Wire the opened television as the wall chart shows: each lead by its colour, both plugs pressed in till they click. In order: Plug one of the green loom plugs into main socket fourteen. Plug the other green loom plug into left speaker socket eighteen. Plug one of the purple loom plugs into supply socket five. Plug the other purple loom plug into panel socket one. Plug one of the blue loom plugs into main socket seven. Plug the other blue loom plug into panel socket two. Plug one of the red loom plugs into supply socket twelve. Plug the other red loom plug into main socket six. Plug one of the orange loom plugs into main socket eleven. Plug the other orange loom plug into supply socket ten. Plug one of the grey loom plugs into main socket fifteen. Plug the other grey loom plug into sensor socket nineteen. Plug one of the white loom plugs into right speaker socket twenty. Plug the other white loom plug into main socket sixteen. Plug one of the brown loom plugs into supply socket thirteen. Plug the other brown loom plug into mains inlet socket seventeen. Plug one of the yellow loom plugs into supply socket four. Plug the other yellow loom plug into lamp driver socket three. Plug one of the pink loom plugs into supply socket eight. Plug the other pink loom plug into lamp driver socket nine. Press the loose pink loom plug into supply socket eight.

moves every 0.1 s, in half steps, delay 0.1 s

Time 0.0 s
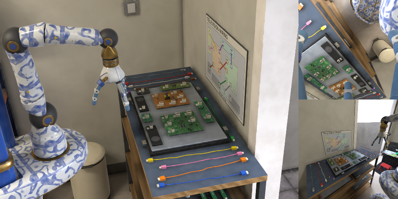C529 R451699602500600500440500580142t500418647i571541647m429541647e370630594

hold
R500494500
R500482500e500482500
R500466500e500464500
R500454500e500456500
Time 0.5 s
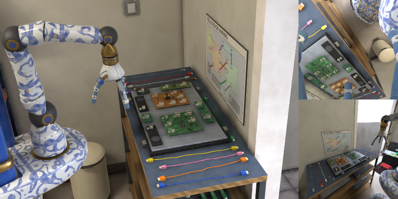C529 R451696602500600500440500580142t500418647i571541647m429541647e370629594

R500448500e500458500
R500452500e500460500
R500460500e500460500
R500462500e500460500
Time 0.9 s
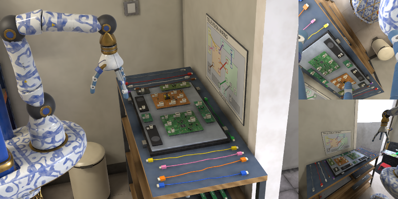C529 R451685602500600500440500580142t500418647i571541647m429541647e370619594

R500462500e500460500
R500472500e501460501
R500488500e501474501
hold
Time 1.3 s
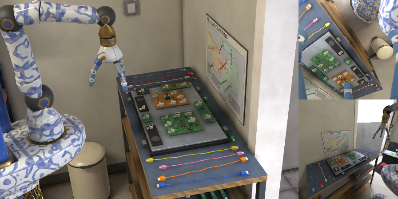C529 R451678602500600500440500580142t500418647i571541647m429541647e370610594

hold
hold
hold
hold
B504501493
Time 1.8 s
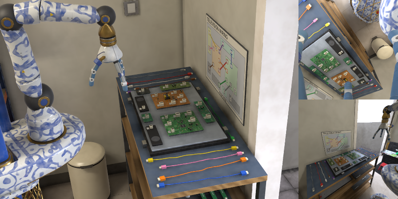C529 R451679602500600500440500580142t500418647i571541647m429541647e370609594

B510504479
B517507464
B524508451
B529509441
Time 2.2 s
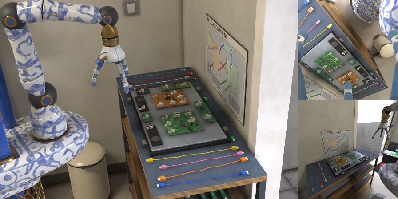C529 R455678600501600500446500584142t500418647i571541647m429541647e373609598

B532511434
B533511431
R500498500 B533511433
B530510439
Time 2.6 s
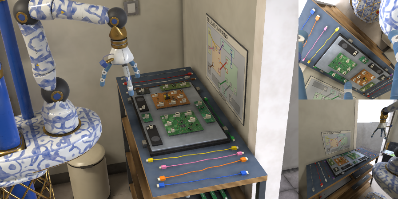C529 R464678593501600500467500594142t500418647i571541647m429541647e385609610

B525508448
B519507460
B512505475
hold
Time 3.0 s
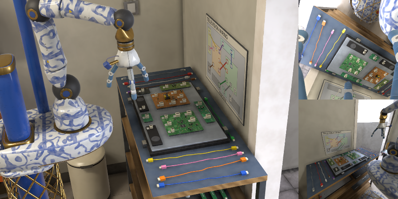C529 R468678588500600500478500598142t500418647i571541647m429541647e391609614

hold
hold
hold
hold
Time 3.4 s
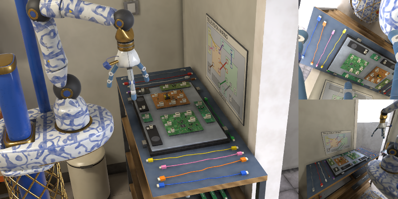C529 R469678588500600500479500598142t500418647i571541647m429541647e392609615

hold
Rt500501500i499499500m501499500
Rt500502500i495497501m505497501
Rt500521506i480489506m520489506
Rt500529507i480489505m520489505
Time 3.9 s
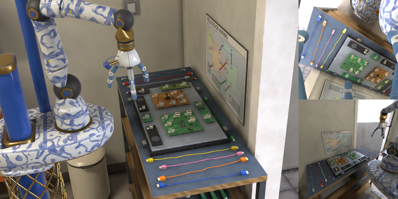C529 R468678588500600500479500598136t500423648i565538648m435538648e392609615

Rt500529506i480489504m520489504
Rt500533501i481489502m519489502
Rt500536495i485491500m515491500
Rt500536491i488493499m512493499
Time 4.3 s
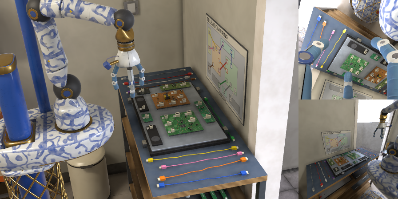C529 R468678588501600500479500598080t500458654i544526653m456526653e392609615

Rt500534486i492495498m508495498
Rt500531482i493496498m507496498
Rt500528478i494496497m506496497
Rt500524477i494496497m506496497
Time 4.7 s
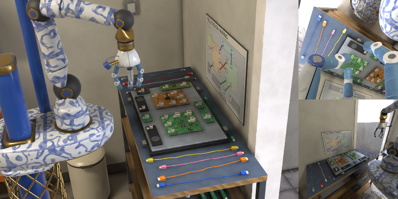C529 R468678588501600500479500598037t500506633i532518650m468518650e392609615

Rt500519479i495497497m505497497
Rt500499506i496498498m504498498
Rt500504495
Rt500506487
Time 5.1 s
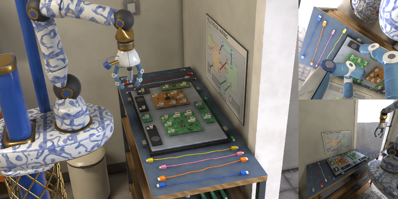C529 R468678588501600500479500598038t500519623i527515647m473515647e392609615

Rt500509489
Rt500505491
Rt500501494
Rt500501495
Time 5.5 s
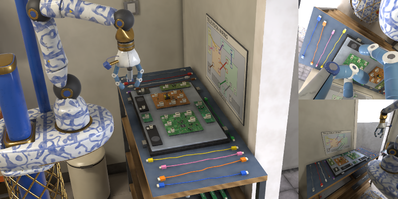C529 R468678588501600500479500598043t500527610i526515647m474515647e392609615

Rt500500495
Rt500500495
Rt500500495
hold
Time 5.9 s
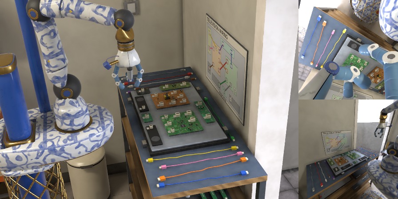C529 R468678588501600500479500598043t500528601i526515647m474515647e392609615

hold
hold
R503500500t500500501
R516498504499504499500
R537496510494508497500t500501502
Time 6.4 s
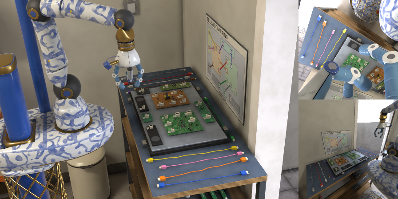C529 R469678588501600500480500598043t500528601i526515647m474515647e392609615

R563494517491512498500
R590494529490518493500
R615500546490522491500
R632508566491524486500
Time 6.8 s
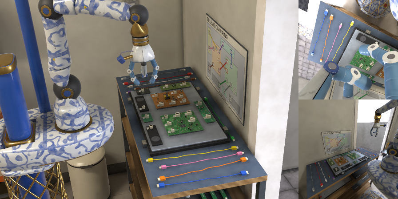C529 R489677595504600492493508599044t500529603i526515647m474515647e407608618

R648518590492526482500
R655530615496526480500
R655548642503528479500
R649566666509530478500e614550553
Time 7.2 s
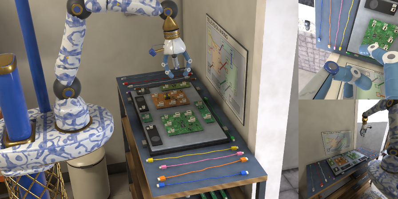C529 R522684619514598488515510598043t500529603i526515647m474515647e433614627

R633580684516530479500e606562556
R612592695523530481500e596572561
R587600701528530485500e583578563
R562604695531530490500e572580561
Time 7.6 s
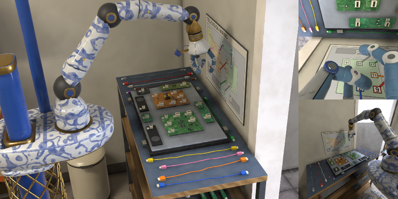C529 R547704662522598498539493592044t500529602i526515647m474515647e456631641

R542602679532530494500e558580556
R523596665532530497500e545578552
R508584640530526500500e532570543
R501570612526522502500e524560533
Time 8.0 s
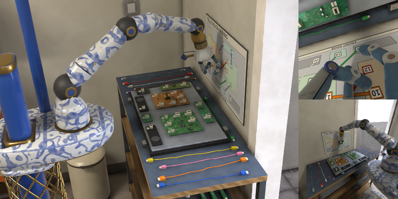C529 R552723695523597512557477579043t500529603i526515647m474515647e465645651

R498554585521518503500
R497536557517512502500
R497518530510506501500
R498506509
